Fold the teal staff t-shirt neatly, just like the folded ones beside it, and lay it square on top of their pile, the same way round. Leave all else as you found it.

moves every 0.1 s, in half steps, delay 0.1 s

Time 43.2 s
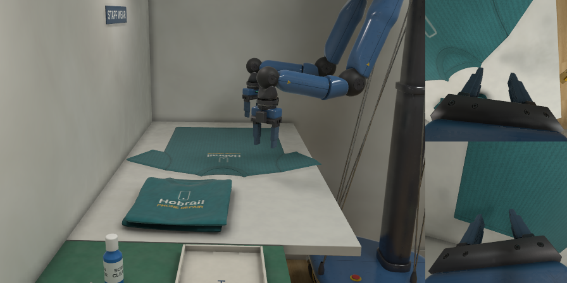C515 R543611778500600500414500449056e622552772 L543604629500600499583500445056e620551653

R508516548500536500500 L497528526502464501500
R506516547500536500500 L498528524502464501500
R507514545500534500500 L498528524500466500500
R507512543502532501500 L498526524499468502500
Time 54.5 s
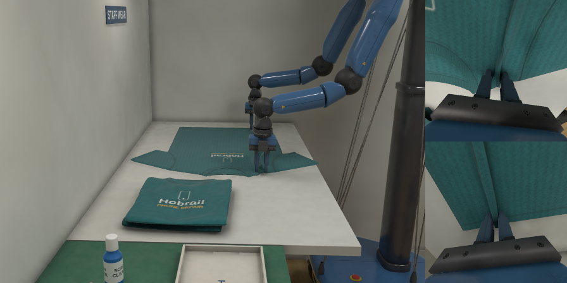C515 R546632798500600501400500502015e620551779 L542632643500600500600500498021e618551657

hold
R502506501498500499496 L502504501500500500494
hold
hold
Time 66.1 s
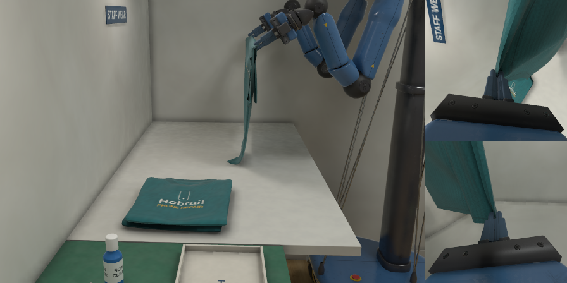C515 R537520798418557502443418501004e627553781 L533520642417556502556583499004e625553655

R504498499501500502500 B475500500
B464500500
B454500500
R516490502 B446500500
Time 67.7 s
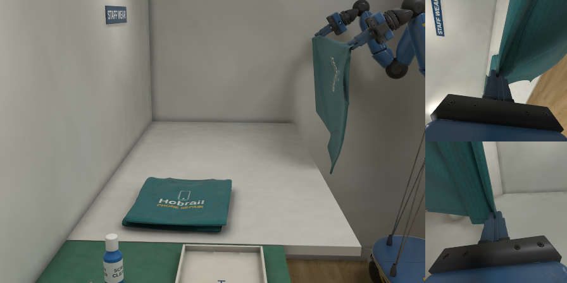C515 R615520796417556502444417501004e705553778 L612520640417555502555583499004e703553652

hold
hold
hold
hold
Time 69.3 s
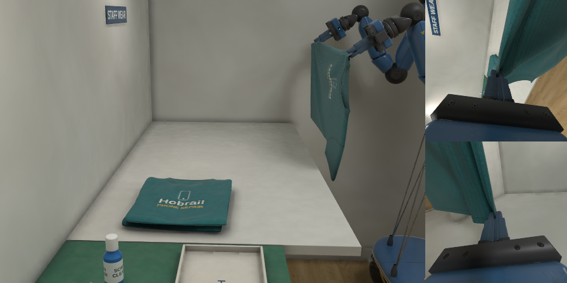C515 R614527796417556502444417501004e705560778 L611527640417556502556583499004e703560652

R502544501e507542498 L502544501e506542502
R504540501e502540501 L504538499e500540500
R502540501e500540500 L502538499e498540499
R500540500e500540500 L500540500e500540500
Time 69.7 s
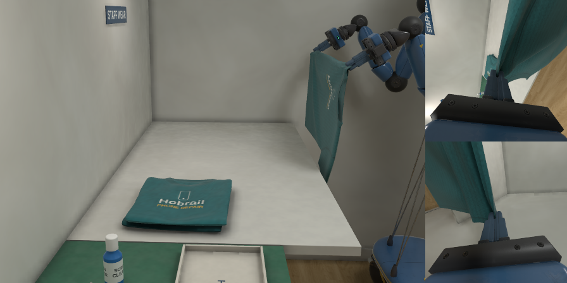C515 R614538796417556502444417501004e706570778 L611538640417556502556583499004e705570653

R500542500e500540500 L498542499e500540500
R500542500e502542501 L500542500e500542500
R500538500e498542501 L502538501e498542499
R502538501e498540501 L502538501e498540499
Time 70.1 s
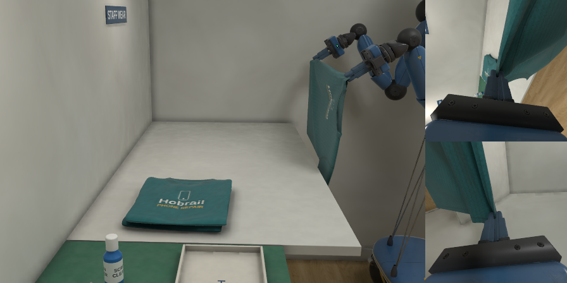C515 R614547796417556502444417501004e707579777 L611547640417556502556583499004e705579653

R502540501e500540500 L501540498e500540500
R500540500e500540500 L501540498e500540500
R500540500e500540500 L500538500e500540500
R500538500e499540502 L500538500e498540499
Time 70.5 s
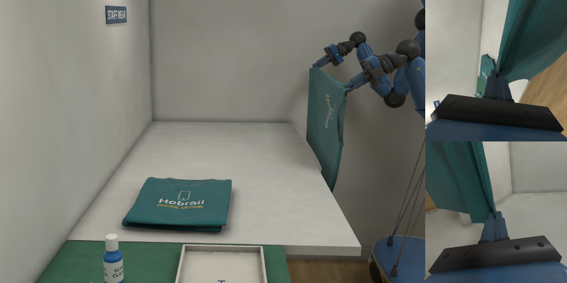C515 R614556796417556502444417501004e707588778 L611556639417556502556583499004e705588653

R502538501e498540501 L502538501e498540499
R502540501e500542500 L502540501e500542500
R502542501e502542501 L500542500e502542501
R500542500e500542500 L501542498e500542500
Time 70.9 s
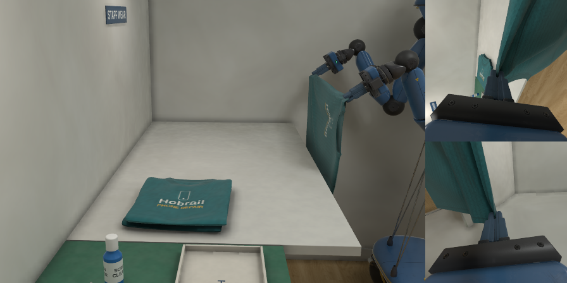C515 R614565796417556502444417501004e706597778 L611565640417556502556583499004e704597653

R500536500e493540502 L501536498e494540498
R500526500e486536505 L500526500e486536496
R500514500e491522504 L500514500e490522497
hold
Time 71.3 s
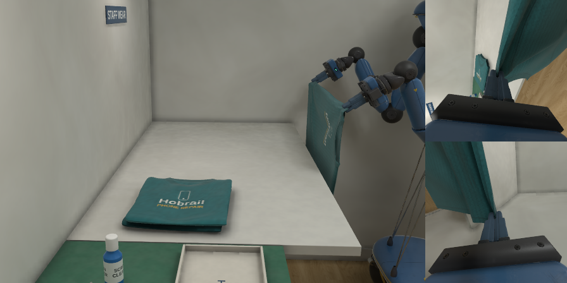C515 R614573796417556502444417501004e705606778 L611573640417556502556583499004e703606652

hold
hold
hold
hold
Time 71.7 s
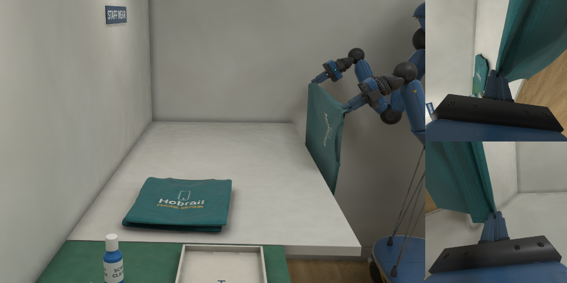C515 R614574795417556502444417501004e705607778 L611574640417556502556583499004e703607652

hold
hold
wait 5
B501500500
B504500500
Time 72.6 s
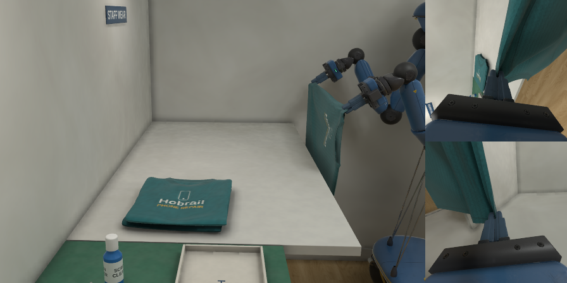C515 R614574795417556502444417501004e705607778 L611574640417556502556583499004e703607652

B507500500
B511500499
R498502501 B514501499
B517501499
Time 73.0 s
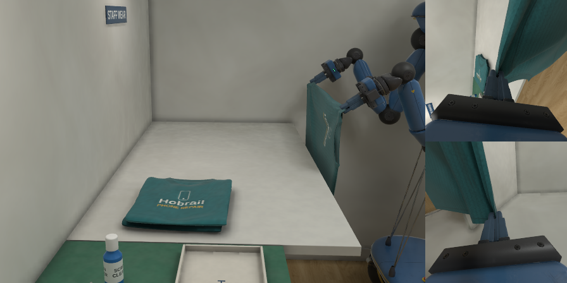C515 R612574796417556502444417501004e702607778 L609574640417556502556583499004e700607652

B520501499
B523501498
L500500500 B525501498
B527501498
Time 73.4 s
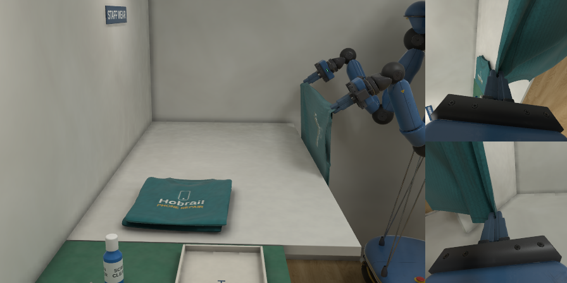C515 R603574796417556502444417501004e694607778 L600574640417556502556583499004e691607652

B530501498
B532501498
B534501498
B536501498
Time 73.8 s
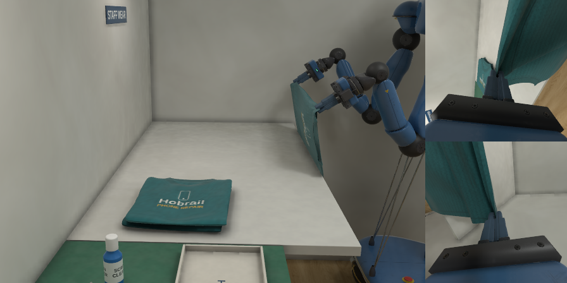C515 R591574797417556503444417501004e681607778 L586574641417556503556583499004e678607653

B537501498
B538501498
B539501497
B541502497
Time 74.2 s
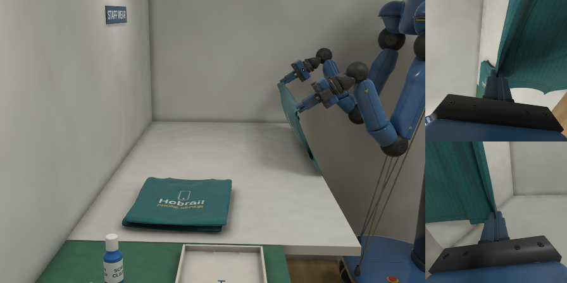C515 R575574798417556503444417502004e665607779 L569574642417556503556583498004e661607653

B541502497
B541502498
B541501498
B541501497
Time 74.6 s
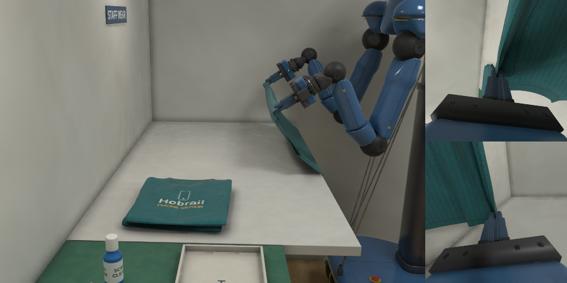C515 R557574799417556504444417502004e648607779 L550574643417556504556583498004e642607653

B540501497
B539501497
B538501498
B536502498
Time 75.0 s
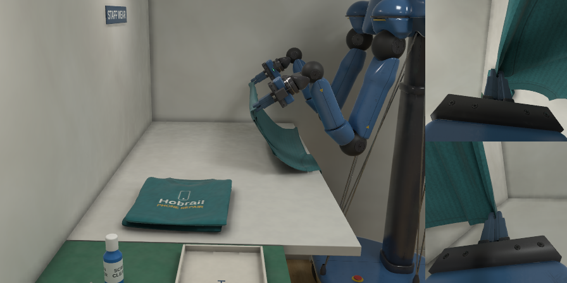C515 R540574800417556505444417503004e630607780 L532574645417556504556583497004e624607654

B535502498
B534501497
B532501498
B529501498
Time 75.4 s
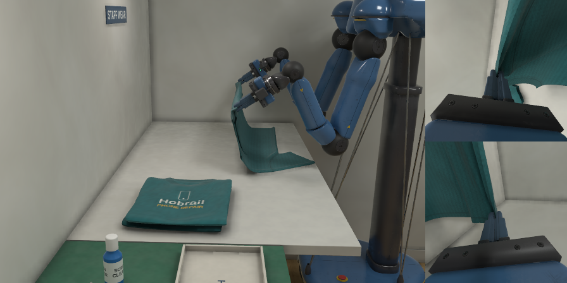C515 R525574801417556505444417503004e615607780 L516574646417556505556583497004e608607655

B527501498
B524501498
B522501499
B519500499
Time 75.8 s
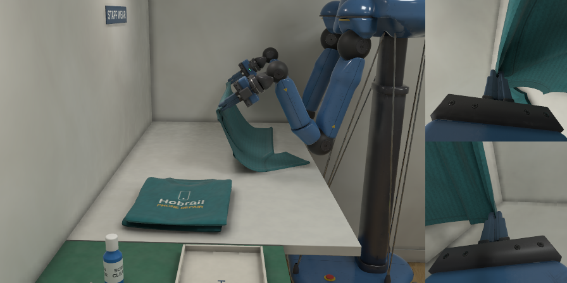C515 R513574803417556506444417503004e603607781 L503574647417556506556583497004e595607655

B516500499
B512500499
B510501500
B507501500
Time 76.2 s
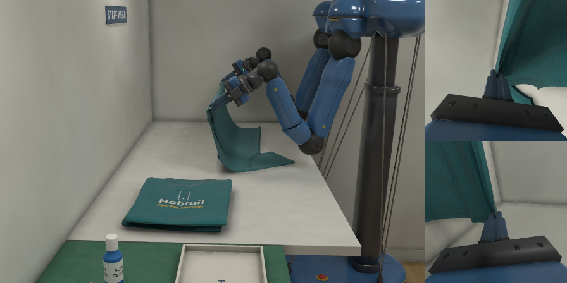C515 R506574803417556506444417503004e596607781 L495574648417556506556583497004e588607656

hold
hold
hold
hold
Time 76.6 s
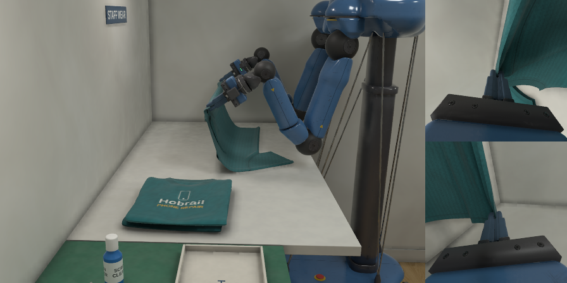C515 R504574803417556506444417503004e594607781 L494574647417556506556583497004e586607656

hold
hold
hold
hold
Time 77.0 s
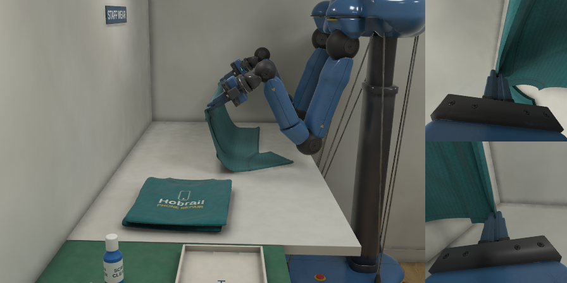C515 R505574803417556506444417503004e595607781 L494574648417556506556583497004e586607656

hold
hold
hold
hold
